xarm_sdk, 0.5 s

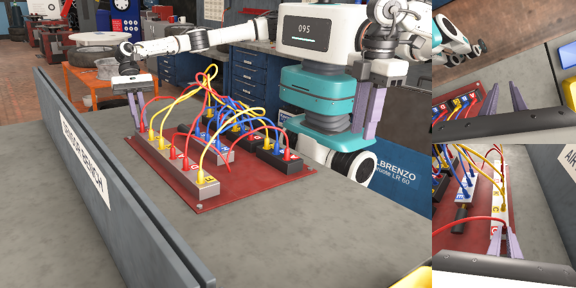R 642 -182 941, 9 62 -78, 99 -15 0, 13. L 328 389 1050, 0 0 -100, 24 97 0, 30. Base. Camera 1006 834 1342, -49 -77 -41, -84 54 1
right.set_servo_cartesian([641.9, -182.3, 940.9, -179.8, -39.2, 81.3])
right.set_gripper_position(87)
left.set_servo_cartesian([328.5, 389.5, 1049.5, 180.0, 0.1, 166.2])
left.set_gripper_position(196)
base.move(0.0, 0.0, 0.0)

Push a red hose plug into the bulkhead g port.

right.set_servo_cartesian([642.0, -182.4, 943.9, -179.6, -38.7, 81.6])
right.set_gripper_position(2)
left.set_servo_cartesian([330.5, 389.1, 1049.2, 180.0, 0.0, 166.2])
